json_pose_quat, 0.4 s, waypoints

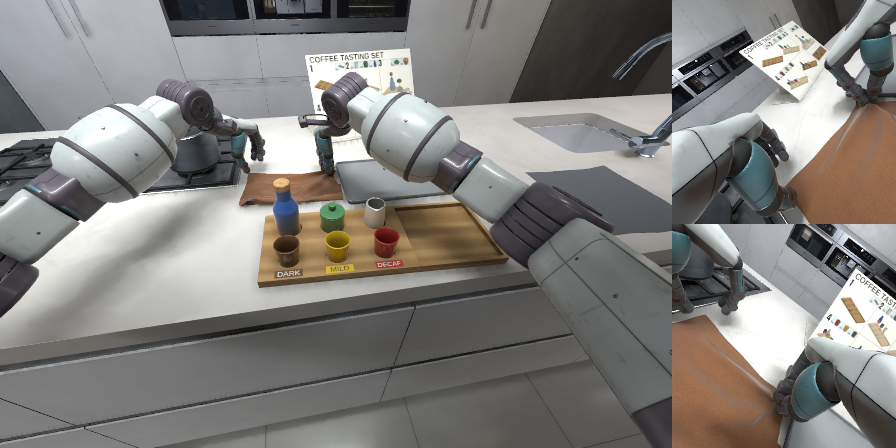R 944 27 958, 0 -1 -100, 96 28 0, 0, tips 19 47 154, 31 58 153, 5 60 155. L 950 252 970, 11 -5 -99, -94 32 -12, 44, tips 21 -26 153, 30 -90 154, 6 -90 154. Base. Head 0 42. Camera 230 0 1361, 74 0 -67, 0 -100 0
{"right": {"position": [0.944, 0.027, 0.958], "rotation": [0.004, 0.601, 0.799, -0.005], "gripper": 0.000, "thumb": [0.019, 0.047, 0.154], "index": [0.031, 0.058, 0.153], "middle": [0.005, 0.060, 0.155]}, "left": {"position": [0.950, 0.252, 0.970], "rotation": [0.030, -0.579, 0.813, -0.051], "gripper": 0.044, "thumb": [0.021, -0.026, 0.153], "index": [0.030, -0.090, 0.154], "middle": [0.006, -0.090, 0.154]}, "base": [0.000, 0.000, 0.000], "head": [-0.002, 0.732]}

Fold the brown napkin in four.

{"right": {"position": [0.944, 0.027, 0.957], "thumb": [0.025, 0.078, 0.141], "index": [0.028, 0.042, 0.146], "middle": [0.007, 0.051, 0.150]}, "left": {"position": [0.924, 0.247, 0.969], "rotation": [0.008, -0.690, 0.724, -0.016]}}
